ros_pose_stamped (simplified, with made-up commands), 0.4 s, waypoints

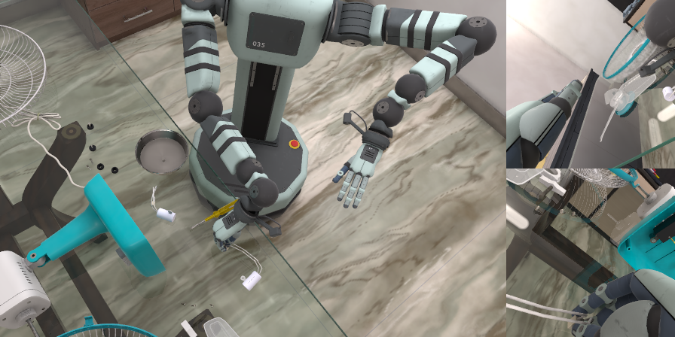R 633 -31 16, 9 6 -99, 51 -86 -1, 0, tips 13 39 102, 21 51 106, 4 34 99, -8 36 47. L 512 235 202, 38 -9 -92, -87 30 -39, 25, tips 47 -87 62, 22 -120 81, 4 -129 86, -15 -122 82. Camera 1059 -27 1133, -51 3 -86, -13 99 11
right_pose: {position: {x: 0.6326, y: -0.0315, z: 0.0158}, orientation: {x: -0.963, y: -0.264, z: -0.050, w: 0.017}}
right_gripper: {position: 0.0000}
right_thumb: {thumb_x: 0.0133, thumb_y: 0.0387, thumb_z: 0.1023}
right_index: {index_x: 0.0208, index_y: 0.0506, index_z: 0.1062}
right_middle: {middle_x: 0.0042, middle_y: 0.0342, middle_z: 0.0989}
right_ring: {ring_x: -0.0084, ring_y: 0.0359, ring_z: 0.0469}
left_pose: {position: {x: 0.5123, y: 0.2351, z: 0.2021}, orientation: {x: -0.571, y: 0.797, z: -0.148, w: 0.131}}
left_gripper: {position: 0.0249}
left_thumb: {thumb_x: 0.0468, thumb_y: -0.0871, thumb_z: 0.0620}
left_index: {index_x: 0.0223, index_y: -0.1201, index_z: 0.0813}
left_middle: {middle_x: 0.0036, middle_y: -0.1289, middle_z: 0.0856}
left_ring: {ring_x: -0.0150, ring_y: -0.1215, ring_z: 0.0821}

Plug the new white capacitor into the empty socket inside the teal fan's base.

right_pose: {position: {x: 0.6323, y: -0.0319, z: 0.0150}, orientation: {x: -0.963, y: -0.264, z: -0.049, w: 0.017}}
right_thumb: {thumb_x: 0.0154, thumb_y: 0.0436, thumb_z: 0.1004}
right_index: {index_x: 0.0168, index_y: 0.0344, index_z: 0.0992}
right_middle: {middle_x: 0.0042, middle_y: 0.0382, middle_z: 0.1012}
right_ring: {ring_x: -0.0084, ring_y: 0.0359, ring_z: 0.0470}
left_pose: {position: {x: 0.5124, y: 0.2351, z: 0.2020}, orientation: {x: -0.571, y: 0.797, z: -0.148, w: 0.131}}
left_gripper: {position: 0.0244}
left_thumb: {thumb_x: 0.0470, thumb_y: -0.0869, thumb_z: 0.0627}
left_index: {index_x: 0.0223, index_y: -0.1201, index_z: 0.0812}
left_middle: {middle_x: 0.0036, middle_y: -0.1281, middle_z: 0.0865}
left_ring: {ring_x: -0.0151, ring_y: -0.1215, ring_z: 0.0821}
